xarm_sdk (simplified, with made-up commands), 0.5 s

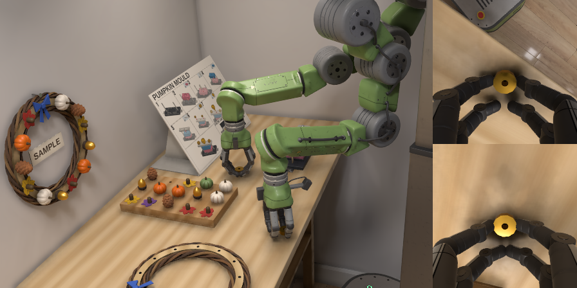R 443 202 17, 0 0 -100, -79 -62 0, 22, tips 18 -19 147, 18 20 146, -18 7 142, -18 -5 142. L 163 389 16, 0 0 -100, -77 64 0, 25, tips 18 20 146, 18 -21 147, -18 -13 144, -18 12 144. Base. Camera -492 1274 818, 62 -65 -44, -75 -65 -9
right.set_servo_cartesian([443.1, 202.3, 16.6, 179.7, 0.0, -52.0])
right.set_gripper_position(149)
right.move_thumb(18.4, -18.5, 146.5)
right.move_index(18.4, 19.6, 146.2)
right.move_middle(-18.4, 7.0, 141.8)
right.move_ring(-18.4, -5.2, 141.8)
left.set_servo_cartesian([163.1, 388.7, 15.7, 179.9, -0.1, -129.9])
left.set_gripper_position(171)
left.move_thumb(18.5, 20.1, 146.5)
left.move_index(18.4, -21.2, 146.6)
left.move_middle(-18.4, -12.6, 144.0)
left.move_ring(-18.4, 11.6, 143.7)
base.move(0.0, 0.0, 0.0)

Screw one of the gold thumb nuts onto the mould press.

right.set_servo_cartesian([438.8, 189.0, 61.0, 180.0, 0.0, -41.6])
right.set_gripper_position(48)
right.move_thumb(18.4, -3.3, 140.4)
right.move_index(18.4, -0.5, 138.2)
right.move_middle(-18.4, 0.8, 139.2)
right.move_ring(-18.4, 0.9, 139.2)
left.set_servo_cartesian([171.1, 402.6, 63.1, 179.9, -0.3, -128.9])
left.set_gripper_position(68)
left.move_thumb(18.5, 14.0, 144.5)
left.move_index(18.4, -10.9, 143.4)
left.move_middle(-18.4, -14.0, 144.5)
left.move_ring(-18.4, 13.0, 144.3)
